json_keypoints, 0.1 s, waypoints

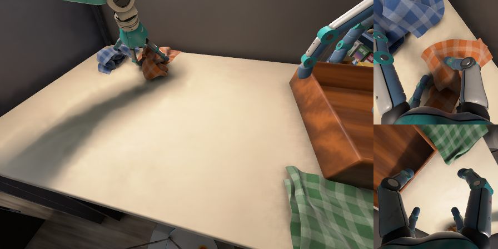R 368 -149 167, -1 0 -100, 0 100 0, 104, tips 0 -59 123, 59 0 123, 0 59 123, -59 0 123. L 636 308 27, 42 10 -90, 91 0 42, 43, tips 0 29 123, 96 0 108, 0 -28 123, -93 0 111. Base. Head 14 49. Camera 152 19 267, 64 16 -75, 25 -97 0
{"right": {"points": [369.5, -148.8, 286.7, 368.1, -211.4, 167.0, 368.6, -87.2, 166.4], "thumb": [0.0, -58.7, 123.0], "index": [58.7, 0.0, 123.1], "middle": [0.0, 58.9, 122.7], "ring": [-58.8, 0.0, 122.7]}, "left": {"points": [585.9, 296.0, 135.6, 665.2, 308.3, 40.9, 607.7, 308.5, 14.1], "thumb": [0.0, 28.7, 122.9], "index": [96.4, 0.0, 108.1], "middle": [0.0, -28.1, 123.3], "ring": [-93.4, 0.0, 111.1]}, "base": [0.0, 0.0, 0.000], "head": [0.249, 0.851]}

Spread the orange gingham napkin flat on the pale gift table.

{"right": {"points": [369.7, -149.1, 286.6, 367.3, -211.1, 166.8, 369.8, -87.4, 166.5], "index": [58.5, 0.0, 123.6], "middle": [0.0, 59.0, 122.6], "ring": [-58.8, 0.0, 123.2]}, "left": {"points": [587.6, 295.2, 131.6, 667.2, 307.6, 37.1, 609.2, 307.8, 9.9], "thumb": [0.0, 28.9, 122.9], "index": [95.6, 0.0, 108.7], "middle": [0.0, -28.5, 123.4], "ring": [-96.8, 0.0, 107.8]}, "base": [-0.5, 0.0, 0.000], "head": [0.245, 0.851]}
